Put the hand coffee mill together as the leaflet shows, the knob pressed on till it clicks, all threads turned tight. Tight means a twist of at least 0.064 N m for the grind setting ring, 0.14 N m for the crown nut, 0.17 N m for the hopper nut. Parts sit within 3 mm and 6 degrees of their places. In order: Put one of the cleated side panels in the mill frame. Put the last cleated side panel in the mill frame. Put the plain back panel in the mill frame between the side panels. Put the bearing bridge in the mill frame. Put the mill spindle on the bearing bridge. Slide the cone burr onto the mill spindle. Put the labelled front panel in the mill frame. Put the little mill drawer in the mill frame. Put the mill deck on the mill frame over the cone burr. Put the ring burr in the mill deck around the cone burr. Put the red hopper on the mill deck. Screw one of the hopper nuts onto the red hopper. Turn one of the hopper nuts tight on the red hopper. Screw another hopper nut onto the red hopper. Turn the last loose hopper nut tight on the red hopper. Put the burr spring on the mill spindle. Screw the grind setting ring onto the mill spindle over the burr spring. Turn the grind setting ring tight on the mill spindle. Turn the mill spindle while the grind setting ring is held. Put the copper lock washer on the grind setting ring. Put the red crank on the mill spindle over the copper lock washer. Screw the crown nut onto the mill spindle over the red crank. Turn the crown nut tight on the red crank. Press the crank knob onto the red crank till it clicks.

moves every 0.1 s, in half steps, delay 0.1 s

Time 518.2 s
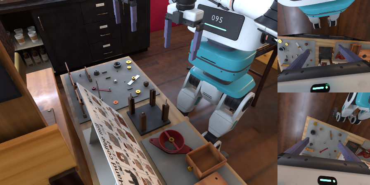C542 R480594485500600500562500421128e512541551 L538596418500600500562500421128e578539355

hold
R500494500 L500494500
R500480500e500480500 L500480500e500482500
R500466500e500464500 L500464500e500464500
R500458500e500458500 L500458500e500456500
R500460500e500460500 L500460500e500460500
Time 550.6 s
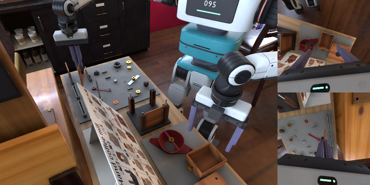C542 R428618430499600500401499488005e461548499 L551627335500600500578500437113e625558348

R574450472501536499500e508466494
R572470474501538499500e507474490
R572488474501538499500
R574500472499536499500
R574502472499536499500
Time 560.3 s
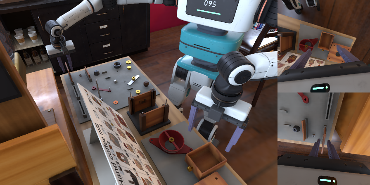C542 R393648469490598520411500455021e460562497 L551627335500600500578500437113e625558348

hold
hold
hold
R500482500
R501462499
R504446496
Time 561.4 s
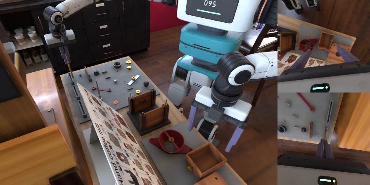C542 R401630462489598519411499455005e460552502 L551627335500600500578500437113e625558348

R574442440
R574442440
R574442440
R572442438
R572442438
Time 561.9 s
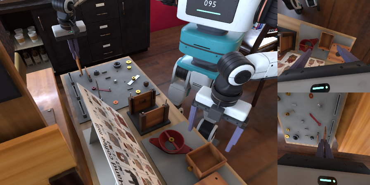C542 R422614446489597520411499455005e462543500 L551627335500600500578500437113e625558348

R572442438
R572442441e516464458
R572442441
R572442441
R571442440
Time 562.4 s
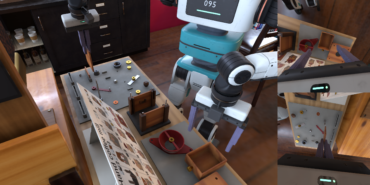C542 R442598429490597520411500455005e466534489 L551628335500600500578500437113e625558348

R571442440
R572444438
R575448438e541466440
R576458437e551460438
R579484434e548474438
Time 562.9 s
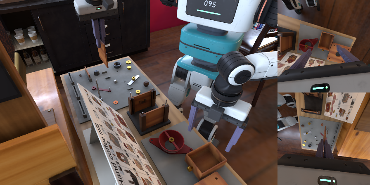C542 R462582412490597520411500455005e474526473 L551627335500600500578500437113e625558348

R578514435e540496439
R567550444
R557576452
R549588458
R546590461
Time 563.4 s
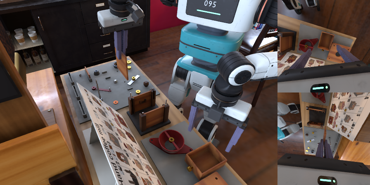C542 R482590396490597520411500455005e484526457 L551628335500600500578500437113e625558348

R544584464
R538574467
R524556479
R511538491
R503518497
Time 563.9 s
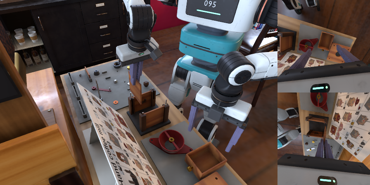C542 R492611387490597520411500455005e488536447 L551628335500600500578500437113e625558348

R500506500
hold
hold
R499514501
R499530501500502500500
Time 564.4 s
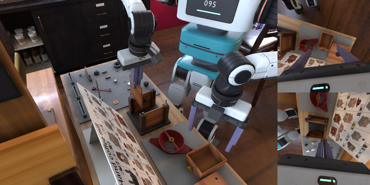C542 R493614387490598520411500455005e488537447 L551627335500600500578500437113e625558348

R500538500
R500538500
R500528500
R500516500e503502494
R500508500
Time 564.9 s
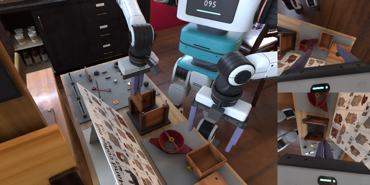C542 R493623387490598520410500456005e487541446 L551627335500600500578500437113e625558348

R500502500500500500500
hold
hold
R500514500
R500532500
R500546500
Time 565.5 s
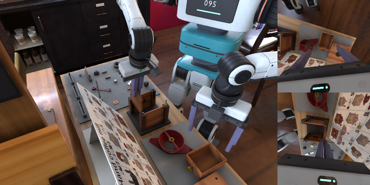C542 R493626387490597520410500456005e487542446 L551627335500600500578500437113e625558348

R499552499
R500554500
R500554500
R500554500
R500552500
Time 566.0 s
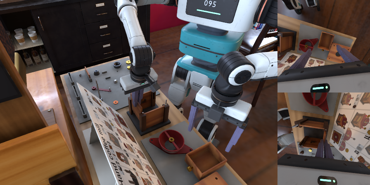C542 R493640387490597520410500456005e487549444 L551627335500600500578500437113e625558348

R500538500
R500522500
R500510500
hold
hold
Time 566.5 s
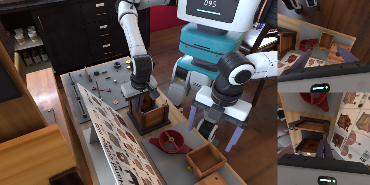C542 R493647387490598520410500456005e487554443 L551627335500600500578500437113e625558348

R500504500500500500511
hold
hold
hold
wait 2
R500496500
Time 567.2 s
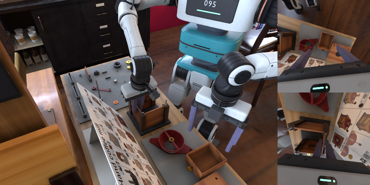C542 R493648387490597520410500456016e487555443 L551628335500600500578500437113e625558348

R500482500
R500466500
R500450500
R500438506500502500530
R498432526499510501500
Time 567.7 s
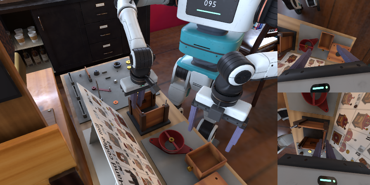C542 R493639387490598520410500456016e486551444 L551627335500600500578500437113e625558348

R495436550496520502500e467440551
R495460574493528502500
R494488587492532503500
R495510592492534500500
R493524594492536500500
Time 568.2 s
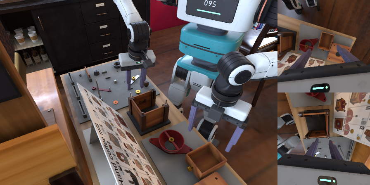C542 R491628405492599515403495478046e477537459 L551627335500600500578500437113e625558348

R493534594493536502500
R493540594493536502500
R493544594493536499500e463526591
R495544592493536499500e462548601
R495544592493536499500e470558605
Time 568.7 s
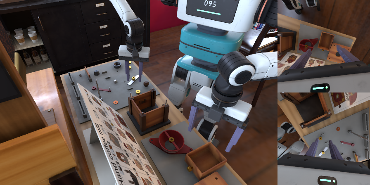C542 R489639431495600509401494513046e465538484 L551628335500600500578500437113e625558348

R493542594493536499500e480562614
R496542594494536497500e492564622
R495542592494536497500e507560623
R494540584494532497500e520550615
R496536572496528499500e526542599
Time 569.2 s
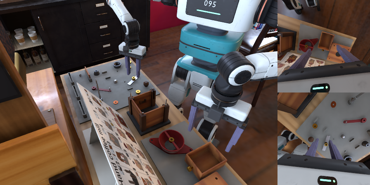C542 R488650456499600502411498546046e461555517 L551628335500600500578500437113e625558348

R497532548497518500500 Le497492500
R497528521500508500500
R499516504
hold
R500500500
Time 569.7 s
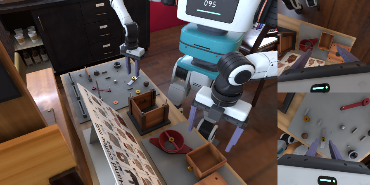C542 R487657465500600500417500556046e465561531 L551628335500600500578500437113e625557348

hold
R500502500
R500512497
R501524496
R500532497e498516490
R499536499e498522496
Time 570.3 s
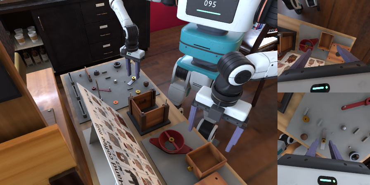C542 R488661464500600501417500556046e465561529 L551627335500600500578500437113e625557348

R500530500
R500518500
R500508500
hold
hold
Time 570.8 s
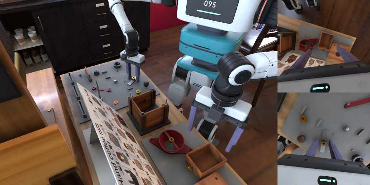C542 R487666464500600500417500556046e464565527 L551627335500600500578500437113e625557348

R500500500499500499460
R500500500499500499460
R500500500500500500460
hold
hold
hold
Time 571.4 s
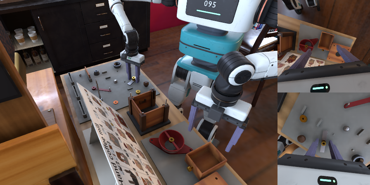C542 R487666464500600500417500556046e464565527 L551627335500600500578500437113e625557348

hold
hold
R500500500500500500473
hold
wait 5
R501486499
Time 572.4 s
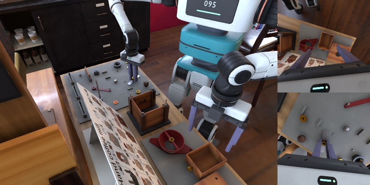C542 R487666464500600500417500556019e464565527 L551627335500600500578500437113e625557348

R501470493500498500500
R507458471500488500500
R514452446500476500500
R518450427500470500500
R520448418500466500500
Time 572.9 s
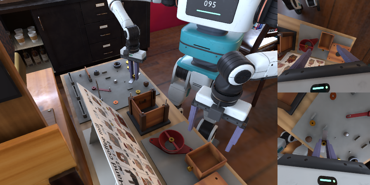C542 R490657456500600500411500545019e463563523 L551627335500600500578500437113e625557348

R522448417500464500500
R520448418500464500500
R520448416500466500500e499470415
R520450416499466499500e506468416
R522454417497466500500
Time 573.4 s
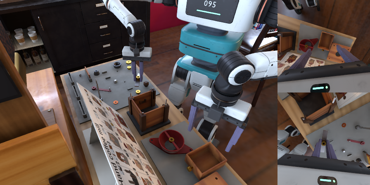C542 R495642433500600501401500513019e460556498 L551627335500600500578500437113e625557348

R520462418497466500500
R520476418500464500500
R521488417500464500500
R521496417499466501500
R520498418497466500500
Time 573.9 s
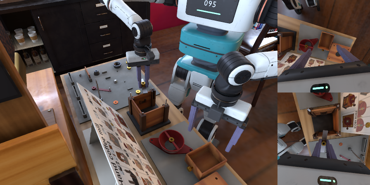C542 R501635410500600501402500479019e465552476 L551628335500600500578500437113e625557348

R516498426497468500500
R514500437497474500500
R511508458500482500500
R505516480500490500500
R501512493
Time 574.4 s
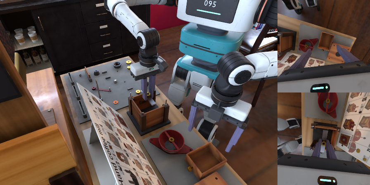C542 R505636394500600501410501456019e472554460 L551627335500600500578500437113e625557348

hold
hold
R497508500
R497518500
R500520500
R501512499
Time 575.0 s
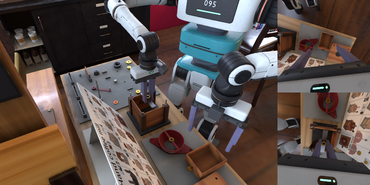C542 R505640393500600500411500455019e473556459 L551627335500600500578500437113e625557348

R500506500
hold
hold
hold
R500510500
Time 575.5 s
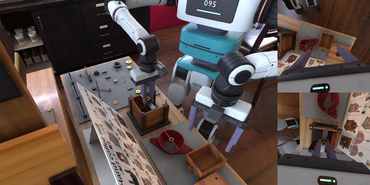C542 R505642393500600500411500455019e473557459 L551627335500600500578500437113e625557348

R500524500
R500532500
R500532500
R500526500
R500518500
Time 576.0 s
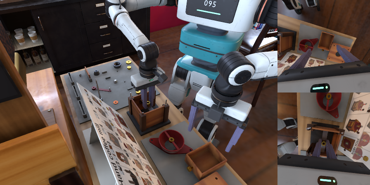C542 R505649393500600501411500455019e473561458 L551627335500600500578500437113e625557348

R500512500
R500512500
hold
R500502500
hold
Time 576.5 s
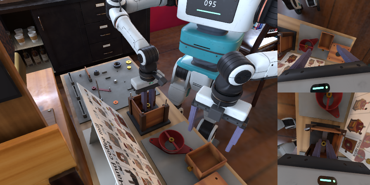C542 R505652393500600500411500455019e473563458 L551627335500600500578500437113e625557348

hold
R500502500500500500510
hold
hold
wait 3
R500490500
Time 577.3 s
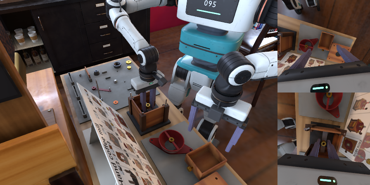C542 R505652393500600500411500455029e473563458 L551628335500600500578500437113e625557348

R500476500e497480503
R499456501
R494440503
R485426508500500500503
R468414514
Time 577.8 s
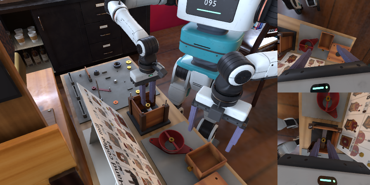C542 R504641394500600500411500455029e472558459 L551628335500600500578500437113e625557348

R456408522
R450408525
R449410527
R447412525
R443414527
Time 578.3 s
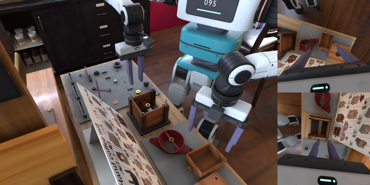C542 R491615400500600499411500455032e468546470 L551627335500600500578500437113e625557348

R441416530
R435446533e494478543
R424496536
R416534539
R414552541
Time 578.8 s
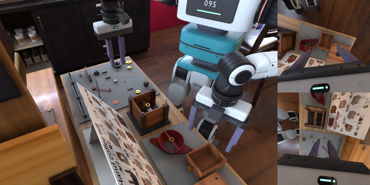C542 R473603409500600500411500455032e465541482 L551627335500600500578500437113e625557348

R417560541
R418560539
R423556538
R431552534
R449546527
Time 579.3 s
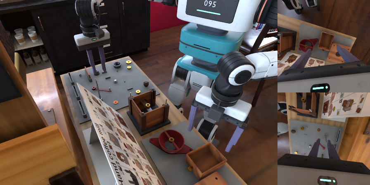C542 R450619420500600500411500455032e461550493 L551627335500600500578500437113e625557348

R472538513
R489524503
R497510500
hold
hold
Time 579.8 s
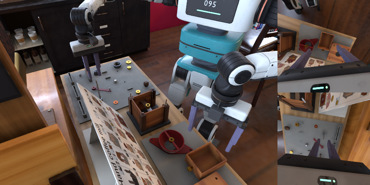C542 R445626422500600500411500455032e460554496 L551627335500600500578500437113e625557348

hold
R501512496
R503526494500498500500e501500496
R501538496
R499540499
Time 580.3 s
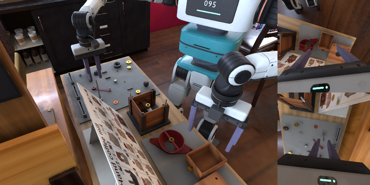C542 R445630422500600500411500454032e460554495 L551628335500600500578500437113e625557348

R499534501
R500522500
hold
hold
R500500500500498500467
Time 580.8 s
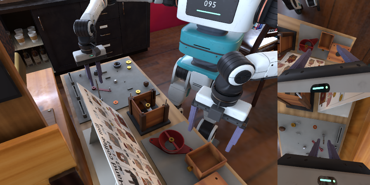C542 R445636422500600500411500454032e460557494 L551627335500600500578500437113e625557348

hold
R500500500500500500500
hold
hold
hold
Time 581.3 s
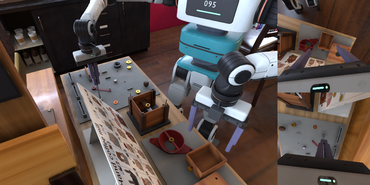C542 R445637422500600500411500454004e460557494 L551627335500600500578500437113e625557348

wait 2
R500482500
R503464500
R514448494
R530438484
R554434473
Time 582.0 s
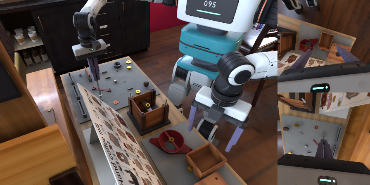C542 R447628421500600500411500454004e460554495 L551627335500600500578500437113e625557348

R573438464500502500500
R580438462
R582438461
R582438461
R582438461e519460455
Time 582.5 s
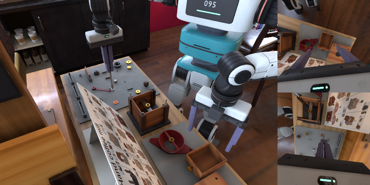C542 R468610411499600500411499455004e462547487 L551627335500600500578500437113e625557348

R583442459
R586450459
R589478456500502500500
R590506455
R586526459
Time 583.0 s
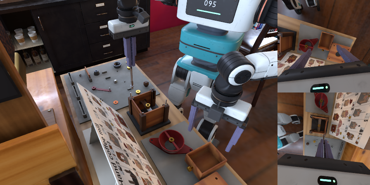C542 R491599399499600500410499456004e469538473 L551627335500600500578500437113e625557348

R573534464
R546534477
R522530490
R508516497
R501504499499500499500
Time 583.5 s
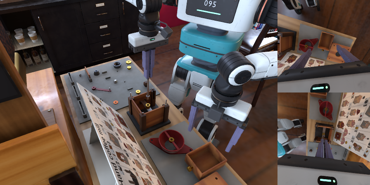C542 R505607393499600500410499456004e474540461 L551627335500600500578500437113e625557348

hold
hold
R499516501
R497530503
R497538503501500499500e497510500
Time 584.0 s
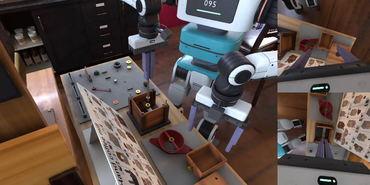C542 R505610393500600500410500456004e474541461 L551627335500600500578500437113e625557348

R499536501
R500526500
R500518500
hold
hold
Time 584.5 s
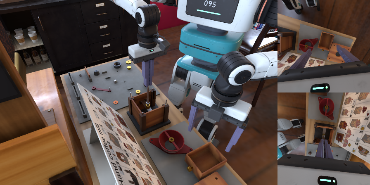C542 R505617393500600500410500456004e473544461 L551627335500600500578500437113e625557348

hold
hold
R500508500
R500516500
R500516500
R500512500
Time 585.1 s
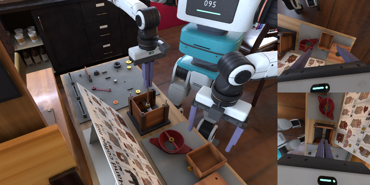C542 R505620393500600500410500456004e473545461 L551627335500600500578500437113e625557348

hold
hold
hold
R499504501500500500511
hold
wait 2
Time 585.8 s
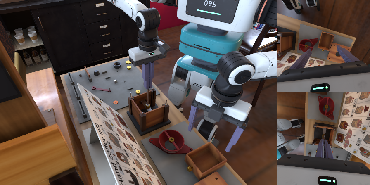C542 R505620393500600500410500456006e473546461 L551627335500600500578500437113e625557348

R500504500
hold
R500492500
R500476500
R499458501
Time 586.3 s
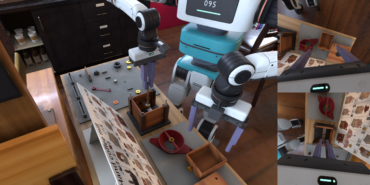C542 R505619393500600500410500456015e473546461 L551627335500600500578500437113e625557348

R497444503500498500500
R481456521500492500540
R458486549500484500540
R442512569500480500540
R439530577503478500540
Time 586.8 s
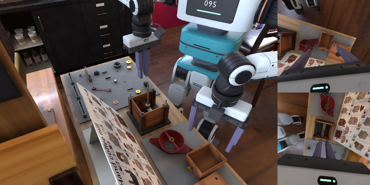C542 R499611400500600499414500448026e470542468 L551627335500600500578500437113e625557348

R439538577503476500523
R438540574500476500500e474520582
R438540574500476500500
R438538574501476501500
R439540577501478501500
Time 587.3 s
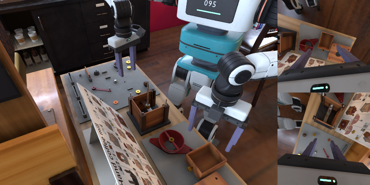C542 R481621421500600499429500430060e461548491 L551627335500600500578500437113e625557348

R437538575501478501500
R437538575503476500500
R438538574501476499500
R438540574500478500500
R437538575501478501500
